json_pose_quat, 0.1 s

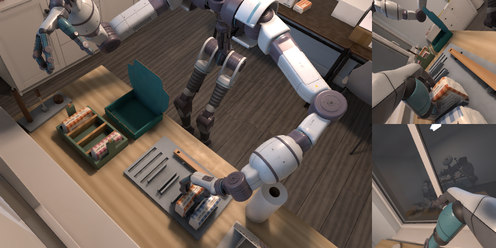R 820 -56 589, 9 82 -56, 99 -2 13, 119, tips 21 -14 152, 30 130 154, 6 130 155. L 707 433 95, 36 -10 -93, -2 99 -11, 30, tips 22 -33 153, 34 -83 155, 9 -84 154. Camera 1156 614 1230, -51 -31 -81, -64 76 11
{"right": {"position": [0.820, -0.056, 0.589], "rotation": [0.284, -0.611, -0.638, -0.373], "gripper": 0.119, "thumb": [0.021, -0.014, 0.152], "index": [0.030, 0.130, 0.154], "middle": [0.006, 0.130, 0.155]}, "left": {"position": [0.707, 0.433, 0.095], "rotation": [0.182, -0.018, 0.982, -0.053], "gripper": 0.030, "thumb": [0.022, -0.033, 0.153], "index": [0.034, -0.083, 0.155], "middle": [0.009, -0.084, 0.154]}}

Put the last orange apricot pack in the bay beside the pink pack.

{"right": {"position": [0.819, -0.056, 0.589]}, "left": {"position": [0.708, 0.431, 0.119], "rotation": [0.182, -0.022, 0.982, -0.052], "gripper": 0.014, "thumb": [0.022, -0.039, 0.152], "index": [0.033, -0.080, 0.154], "middle": [0.008, -0.081, 0.154]}}
